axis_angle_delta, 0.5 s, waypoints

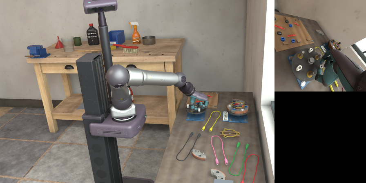R 470 76 51, 0 0 -100, 85 52 1, 8, tips 18 30 106, 18 63 108, 7 44 71, -10 41 63, -22 40 56. Base. Camera 662 -1427 829, -31 87 -39, 95 29 -10

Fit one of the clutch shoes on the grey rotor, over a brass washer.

position: 0.5 -2.3 5.6; gripper: 0.8; thumb: 0.0 0.0 0.0; index: 0.0 0.0 0.0; middle: 0.0 0.0 0.3; ring: 0.0 -0.1 0.3; little: 0.0 0.0 0.3
base: 0.0 0.0 0.0
